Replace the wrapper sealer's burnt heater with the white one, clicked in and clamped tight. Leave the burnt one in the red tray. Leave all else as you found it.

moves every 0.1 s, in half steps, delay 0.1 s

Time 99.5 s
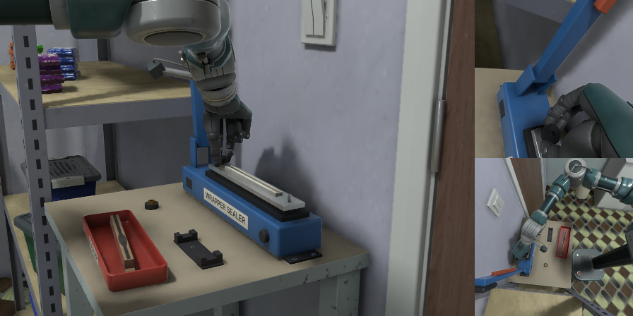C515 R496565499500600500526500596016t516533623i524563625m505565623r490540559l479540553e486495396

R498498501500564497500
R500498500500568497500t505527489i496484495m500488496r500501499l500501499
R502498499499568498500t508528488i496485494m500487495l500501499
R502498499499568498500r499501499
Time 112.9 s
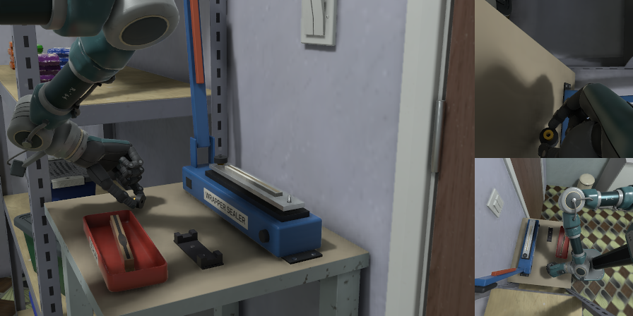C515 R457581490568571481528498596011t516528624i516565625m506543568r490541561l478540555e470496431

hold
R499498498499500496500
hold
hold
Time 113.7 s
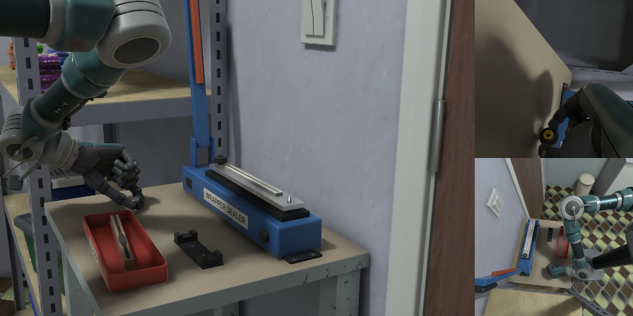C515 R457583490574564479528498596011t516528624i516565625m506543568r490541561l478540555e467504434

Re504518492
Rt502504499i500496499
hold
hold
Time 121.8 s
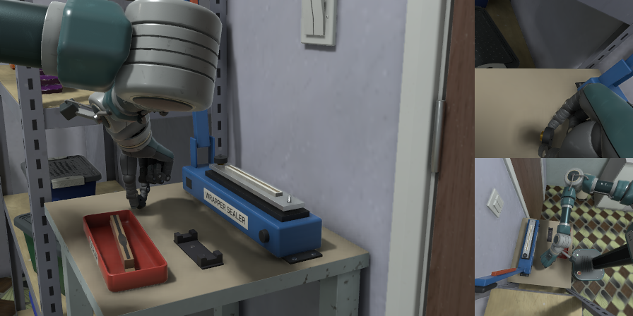C515 R460581489496600504529498596011t516528624i515563626m507545565r490542557l478541552e486510389

R491500502488500461500
R490500503488498461500
R491502502488498461500
R491502502488500461500
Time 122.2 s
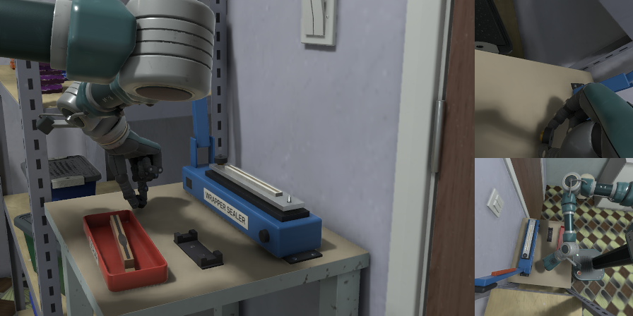C515 R459581489523597496528498596011t516528624i515563626m507545565r490542557l478541552e484509399

R491504502488500461500
R491504504488500461500
R490506503488500461500
R491508502490500463500
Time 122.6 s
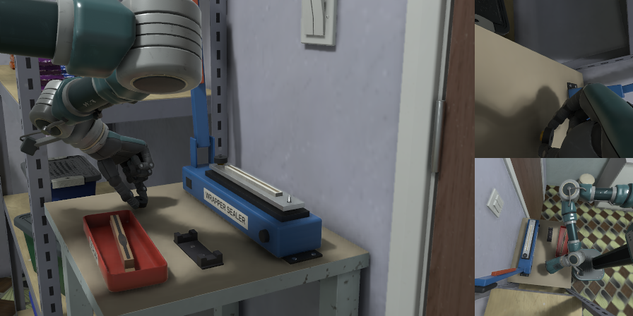C515 R459581489551585487528498596011t516528624i515563626m507545565r490542557l478541552e479509414

R491510502490500463500e469512556
R491510502488500461500e466516555
R491510502490500463500
R496506501492500476500
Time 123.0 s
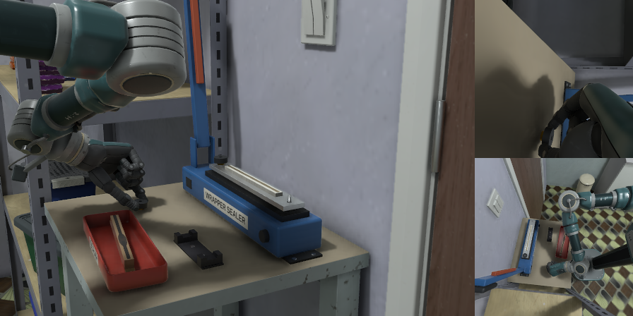C515 R458583489571568482527498596011t516528624i515563626m507545565r490542557l478541552e472511425

hold
hold
R497500500
hold
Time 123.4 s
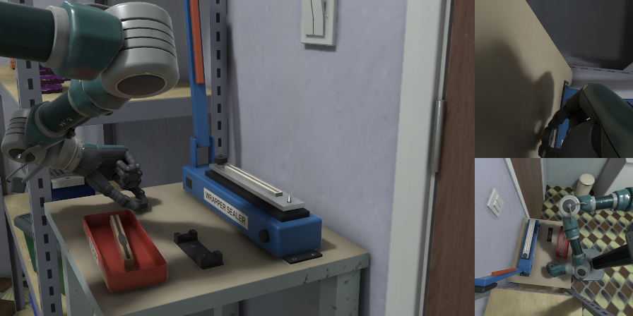C515 R458583489574564480527498596011t516528624i515563626m507545565r490542557l478541552e471512427

hold
hold
R497502500
hold
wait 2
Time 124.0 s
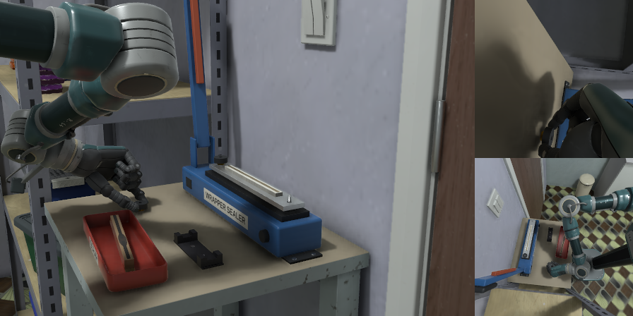C515 R458583489574564480527498596011t516528624i515563626m507545565r490542557l478541552e471512427

R497500500
R496504501
R496506501
hold
R498502501
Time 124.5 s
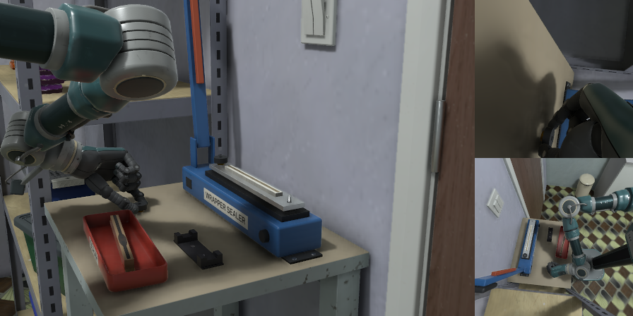C515 R458584489574564480527498596011t515528624i515563626m507545565r490542557l478541552e471512427

hold
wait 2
Rt501503499i500497499
Rt501500500i500499500
Rt500499500i500501500
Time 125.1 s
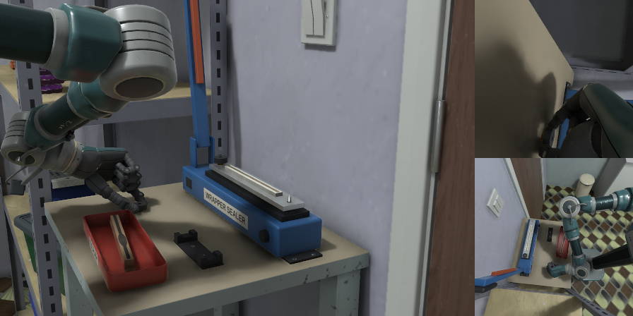C515 R458584489574564480527498596012t515528624i515563625m507545565r490542557l478541552e471512428

Rt500499500i500502500
Rt500498500i500502500
Rt500497500i500503500
Rt500492500i500509500m500500502r500500502l500499502
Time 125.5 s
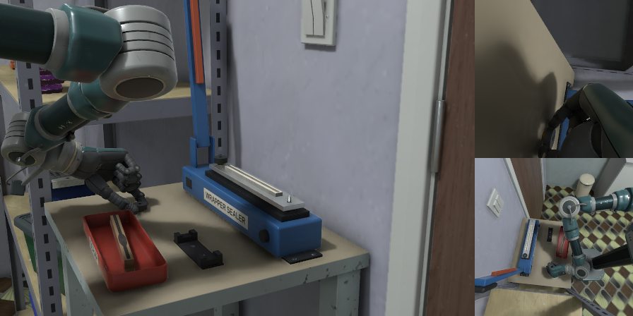C515 R458584489574564480527498596015t515525624i515566626m507545565r490542557l478541552e471513427

Rt500495500m500501504r500500504l501498503
Rm500499507r500499503l501498503
Rt500499500m499499507r500498504l501498503
Rr500498504l501499503
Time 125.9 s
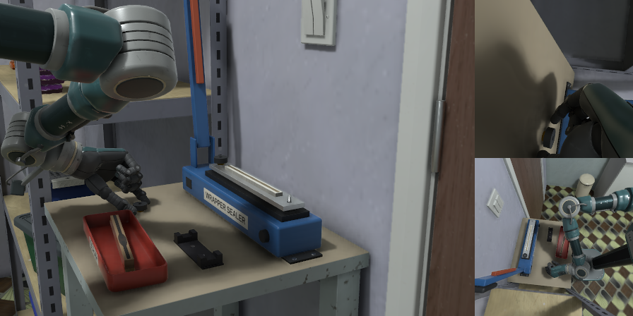C515 R458584489574564480527498596024t515520624i515574626m507544571r490540561l479539556e471513427

Rl500500502
R497500500m500500501r500500502l500500502
Ri500499500r500501501
Rm500500501r500501501l500500501
Rr500501501l500501501
hold
Rr500500501
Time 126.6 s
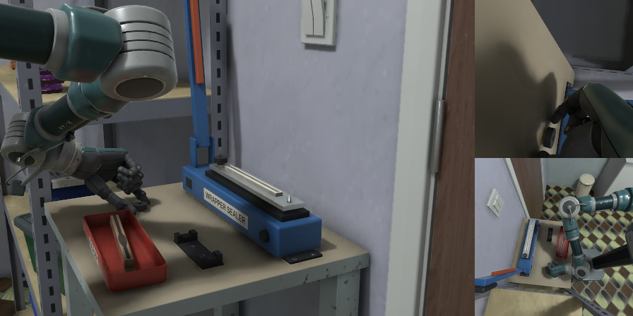C515 R458584489574564480527498596024t515520624i515574626m506544574r490540566l478539560e471513428

hold
R499498498
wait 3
R498488501
R498476501501500502500
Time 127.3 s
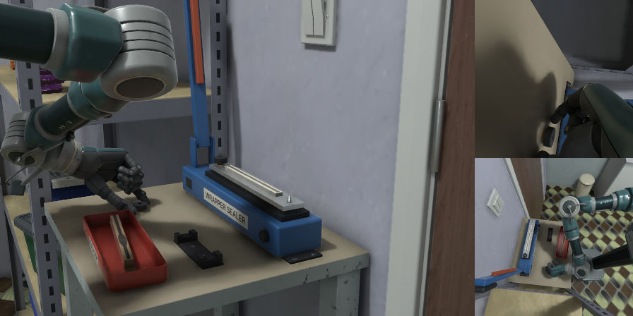C515 R458584489574564480527498596024t515520624i515574626m506544574r490540566l478539560e471512427

R500464500505500514500
R502460499509500528500
R505460496510500537500
R503468498509500536500
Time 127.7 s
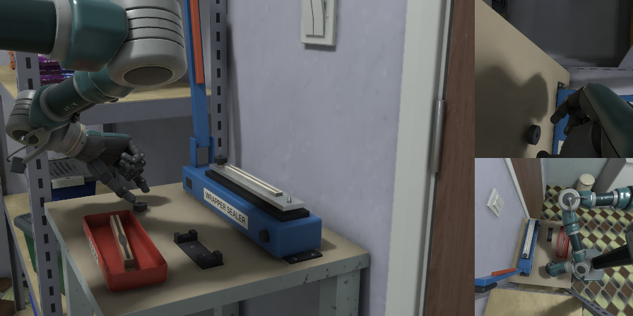C515 R458577489565574483527498596024t515520624i515574626m506544574r490540566l478539560e474508423

R502480499507500522500
hold
hold
hold
